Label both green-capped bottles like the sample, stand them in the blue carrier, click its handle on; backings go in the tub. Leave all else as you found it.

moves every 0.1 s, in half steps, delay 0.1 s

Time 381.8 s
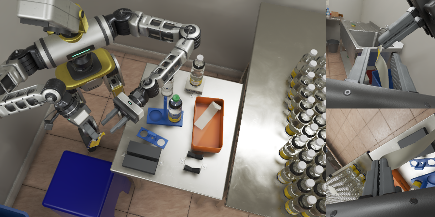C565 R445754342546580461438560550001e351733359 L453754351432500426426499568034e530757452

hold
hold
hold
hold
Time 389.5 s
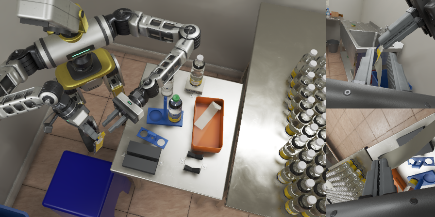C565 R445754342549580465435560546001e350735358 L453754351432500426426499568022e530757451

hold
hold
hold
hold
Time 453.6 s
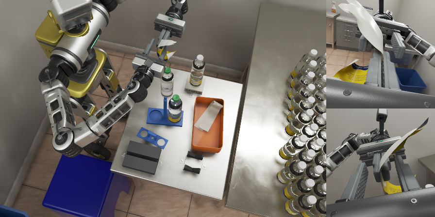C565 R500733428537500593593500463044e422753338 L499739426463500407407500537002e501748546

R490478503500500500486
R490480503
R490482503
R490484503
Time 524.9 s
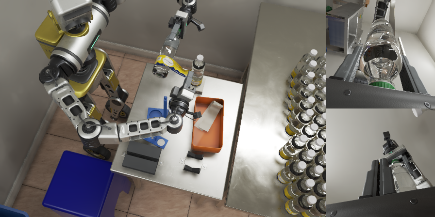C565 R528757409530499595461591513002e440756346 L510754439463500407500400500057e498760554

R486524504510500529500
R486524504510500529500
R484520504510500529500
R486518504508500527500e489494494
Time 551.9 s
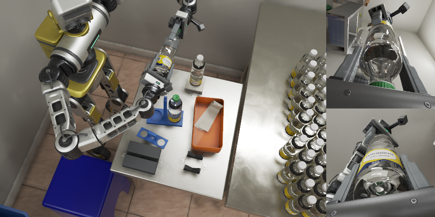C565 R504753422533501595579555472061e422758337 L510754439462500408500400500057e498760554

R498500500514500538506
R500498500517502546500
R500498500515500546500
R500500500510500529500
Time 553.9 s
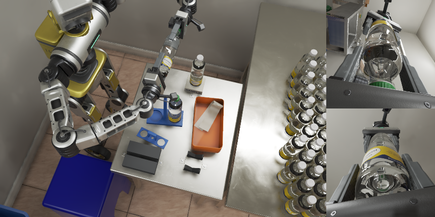C565 R504753422533501594521597492067e421752337 L510754439462500407500400500057e498760554

hold
hold
R500498500500500502509
R500498500504500512500
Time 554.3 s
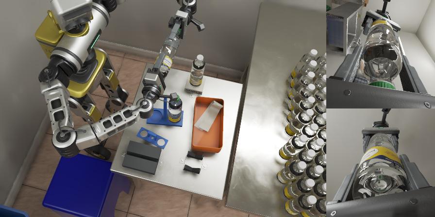C565 R504753422533501594520598492069e422752337 L510754439463500407500400501057e498760554

R500500500507500521500
R498500500507500517500
hold
hold
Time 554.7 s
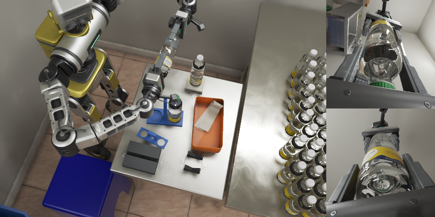C565 R504753422533501595510599496069e421751338 L510754439462500407500400500057e498760554

hold
R500500502503500510500
R500500502507500519500
R500500500510500529500
R498500500511500533500
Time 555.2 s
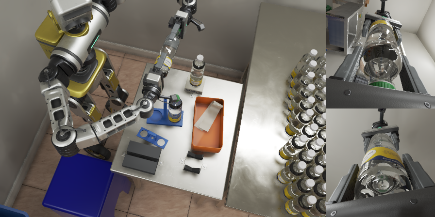C565 R504753422533501595500600499069e422750338 L510753439462500407500400500057e498760554

R498498500508500523500
Re500492502
R500500500
R500500500500500498484
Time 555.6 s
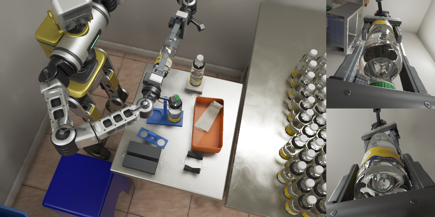C565 R504753422533501595486599504069e421749338 L510753439462500407500400500057e498760554

hold
R500500500500500500500
hold
R500498500501500504507
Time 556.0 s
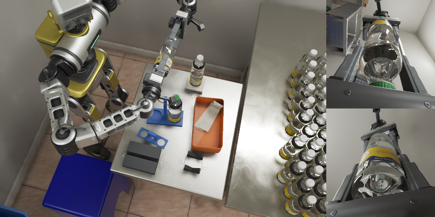C565 R504754422532501595487599504060e422749338 L510753439463499407500400501057e498760554

R500498500507500519500
R498498500514500536500 L498498500500500500500
R498500500515502544500 L500496500
R498500500514500538500
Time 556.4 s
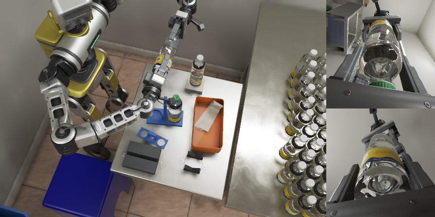C565 R504753422532501595469595510067e422748338 L510753439462500407500400500057e498760554

R500500502510500523500
hold
R500498500
R498498500500500500485
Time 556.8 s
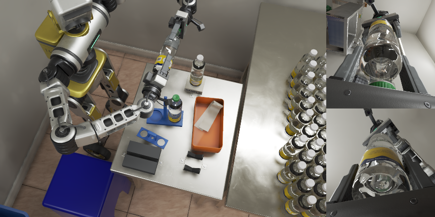C565 R504753422533500595456588515067e422747339 L510753439463500407500400500057e498760554

hold
hold
hold
R500498500501500504507e498488502
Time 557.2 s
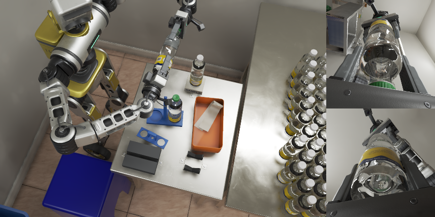C565 R504753422533501595456588515060e421747339 L510753439463499407500400500057e498760554

R500498500505500517500
R500500500511500531500
R500500500514500538500
R498500500514500536500
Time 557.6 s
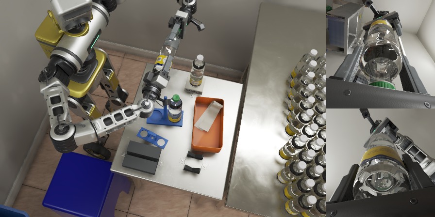C565 R504753422533501595439577520067e421744339 L510754439463500407500400500057e498760554

R498500500508500523500
hold
hold
R500500500500500500485
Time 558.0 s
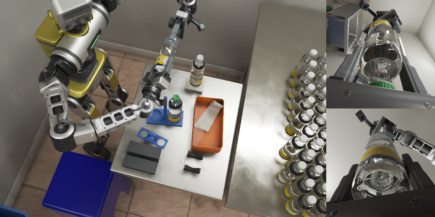C565 R504753422532501595432570523067e421743340 L510754439463500407500400500057e498760554

hold
hold
hold
R500498500500500502506
R500500500506500515500
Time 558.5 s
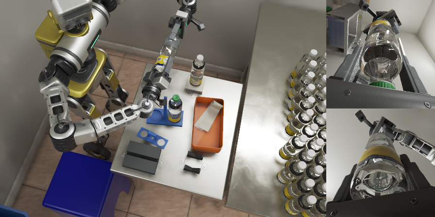C565 R504753422532501595432569523063e421743340 L510753439463500407500400500057e498760554

R500500500511500531500
R500500500514502538500
R498498500514502536500
R498500500508500523500
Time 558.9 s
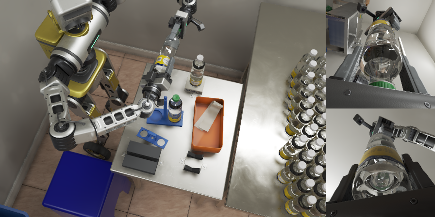C565 R504753422533501594418550528067e421741340 L510754439463500407500400500057e498760554

hold
R500500502500500502500
R500500500500500500485
hold
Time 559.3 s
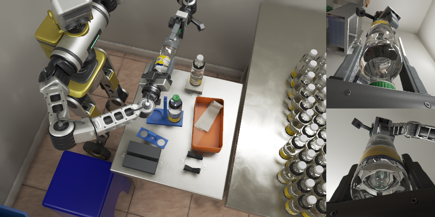C565 R504753422533501594415544529067e421741340 L510754439463500407500400500057e498760554

hold
hold
R500500500501500504511
R500500500507500519500e499488504
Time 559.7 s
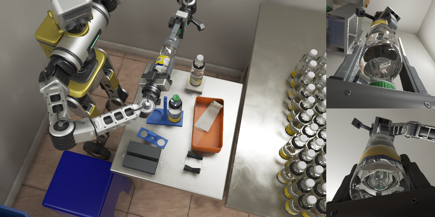C565 R504753422532501595415544529062e421741340 L510754439463500407500400500057e498760554

R500500500514500536500
R498498502521500559500
R498500502528500579500
R498500500529500587500
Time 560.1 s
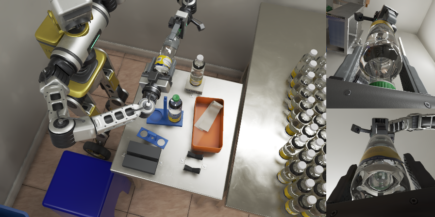C565 R504753422532501595406509532072e422737342 L510753439463500407500400500057e498760554

R500500500529500585500e501490504
R500498500522502567500e500504498
R500500500515502544500
R498500500507500521500
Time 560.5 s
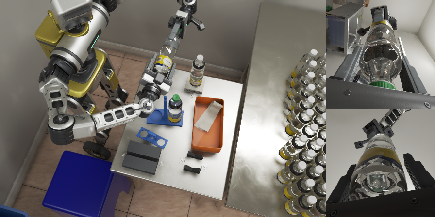C565 R504753422533501594417453529072e421736342 L510754439463500407500400500057e498760554

hold
R500500500
R500500500500500500500
hold
R500500500499500496500
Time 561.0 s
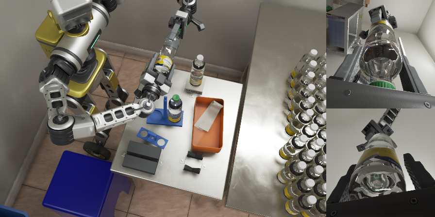C565 R504753422533501594420447528072e421735343 L510754439463500407500400500057e498760554

R500500500492500477500
R500500500486500460500
R498500500483500452500
R498500500485500456500
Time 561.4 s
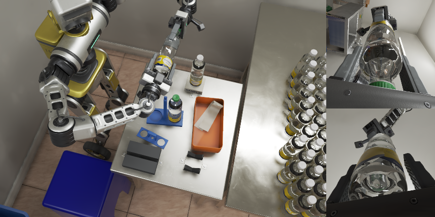C565 R504753422533501594410471532072e421738341 L510753439463500407500400500057e498760554

R500500500489500467500
R500498500493500479500
R500500500496500488500
hold
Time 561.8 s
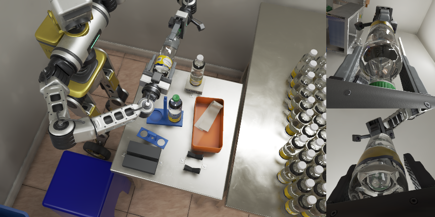C565 R504753422533501594406490533072e421740341 L510753439463500407500400500057e498760554

hold
hold
R498498500486500464504e500504498
R498498500475500427500
R500500500471498413500
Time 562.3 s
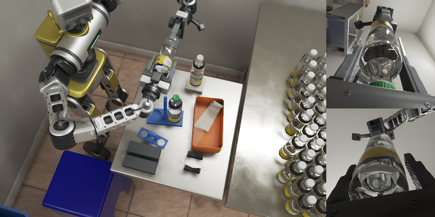C565 R504753422533501594406510533076e421742340 L510753439463500407500400500057e498760554

R500500498469498414500
R500500500472500421500
R498500500478500435500e499516496
R500500500486500462497
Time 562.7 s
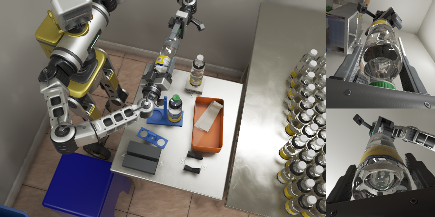C565 R504753422532501595430567524076e422747338 L510754439463500407500400500057e498760554

hold
R500500500500500498500
R498500500500500500460
R498500500500500500460
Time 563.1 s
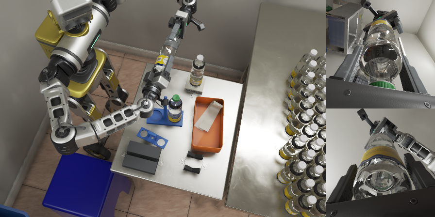C565 R504753422532501595438576520062e421748338 L510753439463500407500400500057e498760554

R500498500500500500490
R500498500500500500490
R500498500500500500490
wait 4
R500500500502502500514
hold
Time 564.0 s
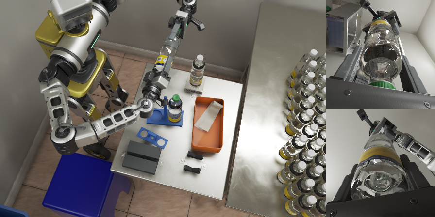C565 R504753422532501595438576520060e422747338 L510753439463499407500400500057e498760554

R498500498
hold
hold
R494500489498498498500
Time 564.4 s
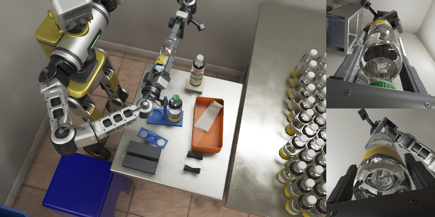C565 R504753421533501594438576521074e421748338 L510754439463500407500400500057e498760554

R490500473497498494500
R488500463497500490500
R486500464496500488500
R490498475497500490500
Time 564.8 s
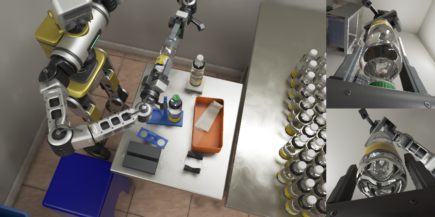C565 R502753416533501595442579519074e417749336 L510753439463500407500400500057e498760554

hold
hold
R500500502500500500460
R500500500500500500460
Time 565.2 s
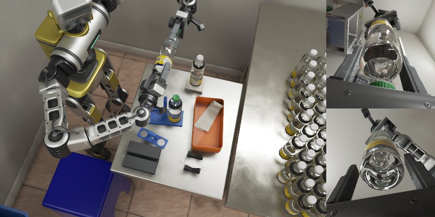C565 R502753413533501595444581518074e416749336 L510753439463500407500400500057e498760554

R500498500500500500490
R500498500500500500490
R500498500502500500490
hold
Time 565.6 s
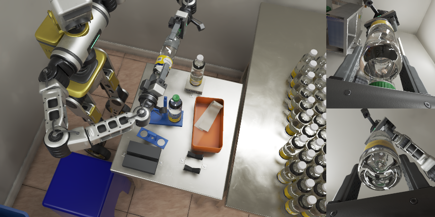C565 R501753413532501595444581518060e416749336 L510753439463500407500400500058e498760554

hold
hold
hold
hold
R500500500500500500517
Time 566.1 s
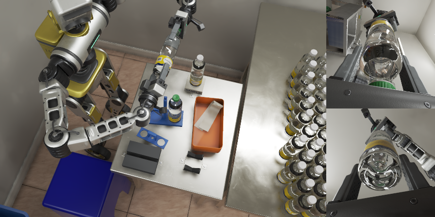C565 R502753413532501595444581519060e416749336 L510753439463499407500400501057e498760554

R498500500503500508500
R498500500514500538500
R500500502525500569500
R500500502529500585500e501470508
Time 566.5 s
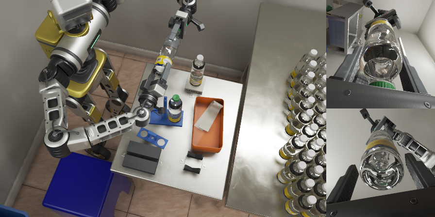C565 R501753413533500595430567524077e416748336 L510754439463500407500400500057e498760554

R500500500530500589500
R498500500529500587500
R498500500528500581500
R498500500521500556500
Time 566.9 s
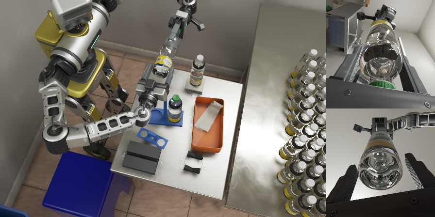C565 R502753413533501595406513532077e416743338 L510754439463500407500400500057e498760554

R500500500511500531500
hold
hold
hold
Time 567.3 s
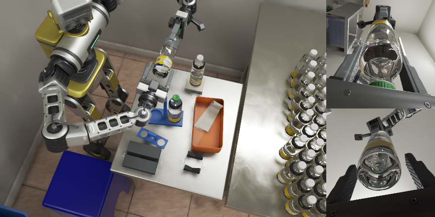C565 R501753413532501595407483532077e416741338 L510754439463500407500400500057e498760554

R505500517497500492500
R511500533494500485497
R512500539493500479500e524496509
R511500535492500477496
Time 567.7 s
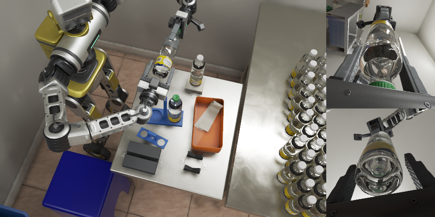C565 R503753417532501595406489532074e418741339 L510753439463500407500400500057e498760554

R508498523492500477500
R504500512493500481500
hold
hold
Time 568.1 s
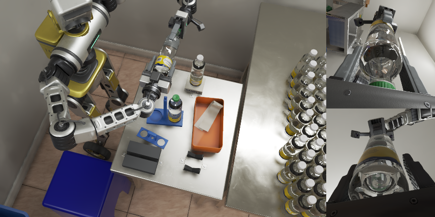C565 R505753422532501595406507532070e422742340 L510754439463500407500400500057e498760554

hold
R500498500500500500460
R500498500500500498460
R498500502500502498490
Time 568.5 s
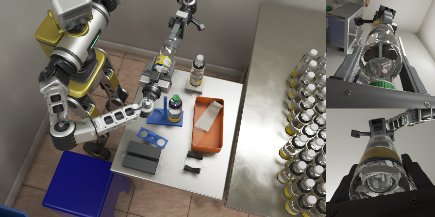C565 R505753422532501595406507532062e422741340 L510753439463500407500400500057e498760554

R498500500500502500490
R500500500500500500490
R500500500
hold
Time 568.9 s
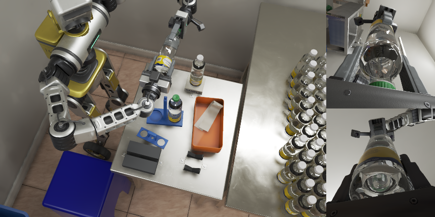C565 R505753422533501595406507532062e422742340 L510753439462500407500400500057e498760554

hold
R498498500493500479510
R500500500479500441509
R500500500478500433500
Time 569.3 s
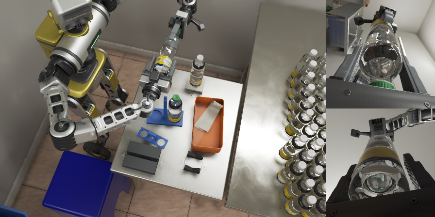C565 R504753422533501595407520532072e422744339 L510754439463500407500400500057e498760554

R500500500488500463500
R500500500497500490500
hold
R498500500500500500460
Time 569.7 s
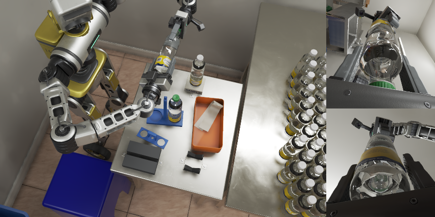C565 R505753422533501595415544529071e422746339 L510754439463500407500400500057e498760554

R498500500500500500460
R500498500500500502490
R500498500500500502490
R500500500500500500490
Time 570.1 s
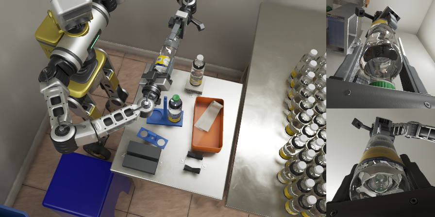C565 R505753422533501595415544529061e422745339 L510753439463500407500400500057e498760554

hold
hold
hold
R498500500493500479511
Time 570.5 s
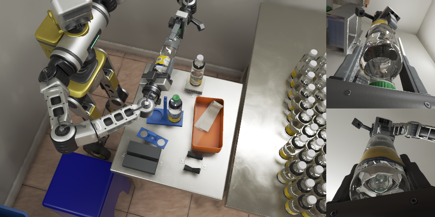C565 R505753422533501595415544529061e422746339 L510753439463500407500400500057e498760554

R498500500478500439500
R500500500468500410500e503526495
R500500500465500402500
R500500500472500423500
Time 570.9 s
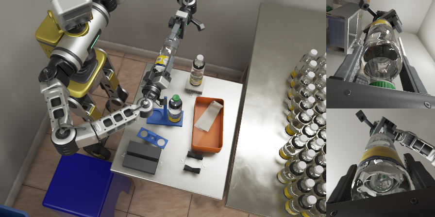C565 R505753422533501594439577521072e422749338 L510754439463500407500400500057e498760554

R498500500486500464500
R498498500497500490497
hold
R500500502502498502460
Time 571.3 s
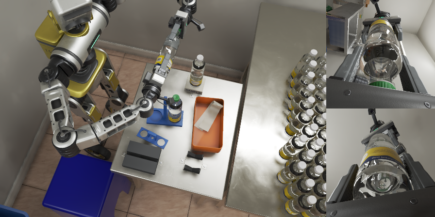C565 R504753422533501594470595509069e422752337 L510753439463500407500400500057e498760554

R500500500502498502460
R500498500500500500490
R500498500500500500490
R500498500500500500490
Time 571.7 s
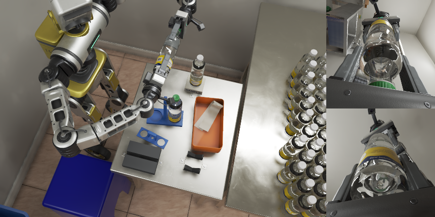C565 R504753422533501595469595509060e422752337 L510753439463499407500400501057e498760554

hold
hold
hold
R500498500495500479510
R500498500481500440500e504514499
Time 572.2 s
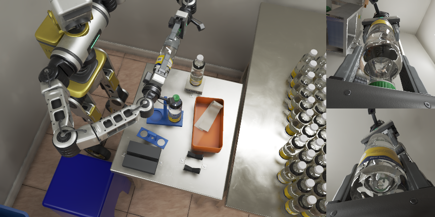C565 R505753422533501595471595509070e422753337 L510754439463500407500400500057e498760554

R500502500478500435500
R498500500486500464500
hold
hold
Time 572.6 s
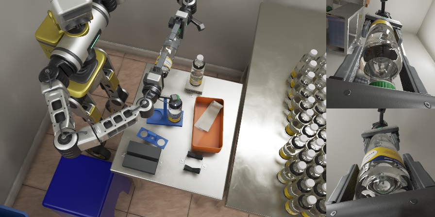C565 R505753422533501594505600497070e422755337 L510754439463500407500400500057e498760554

R500500500500500502460
R500500500500500500460
R498498502502500500460
R498498502500500500490
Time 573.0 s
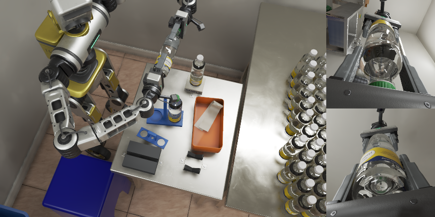C565 R505754422533501594505600497060e422755337 L510753439463500407500400500057e498760554

R500498500500500500490
R500498500500500500490
hold
hold
hold
